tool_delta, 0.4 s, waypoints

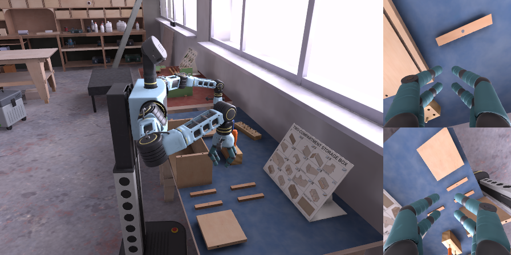R 121 617 971, 0 100 0, -96 0 29, 26, tips 18 -21 130, 19 21 131, -19 21 131, -19 -21 131. L 189 807 1938, 0 100 -1, 14 1 99, 16, tips 18 16 131, 19 -16 131, -19 -16 131, -19 16 131. Base. Camera 1735, 0 43 90, 100 1 0

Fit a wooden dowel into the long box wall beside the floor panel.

R501500500500500500501i500500500m500500500r500500500 L501499499499499500501t500500500i500500500m500500500r500500500 B548506410
